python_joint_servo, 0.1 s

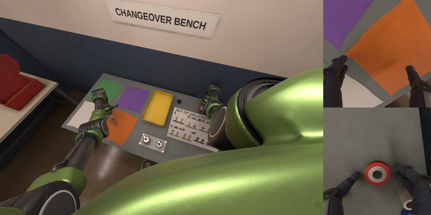R joints 49 33 36 5 -108 7, 400 -569 17, 0 0 -100, 56 -83 0, 78, tips 0 -48 145, 12 47 147, -12 47 147. L joints 0 39 37 0 -116 0, 599 220 83, 0 0 -100, -100 0 0, 126, tips 0 75 145, 12 -74 147, -12 -74 147. Torso joints 805. Base. Head -22 62. Camera 95 -26 941, 43 -17 -88, -37 -93 0
right.servo_j([0.849, 0.573, 0.624, 0.086, -1.889, 0.123])
right.gripper.move(0.078)
right.move_thumb(0.000, -0.048, 0.145)
right.move_index(0.012, 0.047, 0.147)
right.move_middle(-0.012, 0.047, 0.147)
left.servo_j([0.000, 0.677, 0.647, 0.000, -2.022, 0.000])
left.gripper.move(0.126)
left.move_thumb(0.000, 0.075, 0.145)
left.move_index(0.012, -0.074, 0.147)
left.move_middle(-0.012, -0.074, 0.147)
torso.move(0.805)
base.move(0.000, 0.000, 0.000)
head.move(-0.383, 1.083)

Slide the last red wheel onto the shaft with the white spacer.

right.servo_j([0.849, 0.574, 0.623, 0.086, -1.888, 0.123])
right.gripper.move(0.074)
right.move_thumb(0.000, -0.043, 0.145)
right.move_index(0.012, 0.043, 0.147)
right.move_middle(-0.012, 0.043, 0.147)
